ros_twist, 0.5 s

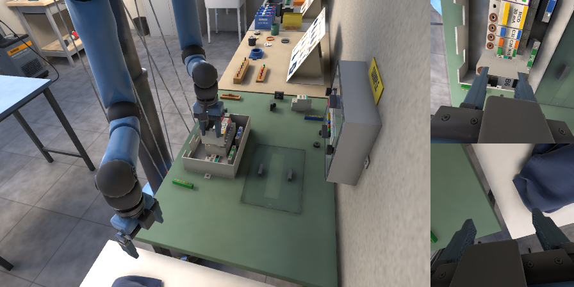R 361 -528 132, 0 0 -100, 0 -100 0, 94. L 337 -111 143, 0 -1 -100, 99 17 0, 44. Base. Camera 720 -727 738, -38 64 -67, 89 45 -8

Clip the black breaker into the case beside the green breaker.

right_twist: {linear: {x: 0.000, y: 0.000, z: 0.000}, angular: {x: 0.00, y: 0.00, z: 0.00}}
right_gripper: {position: 0.094}
left_twist: {linear: {x: 0.001, y: -0.005, z: 0.018}, angular: {x: 0.00, y: 0.00, z: 0.00}}
left_gripper: {position: 0.032}
cmd_vel: {linear: {x: 0.000, y: 0.000}, angular: {z: 0.000}}
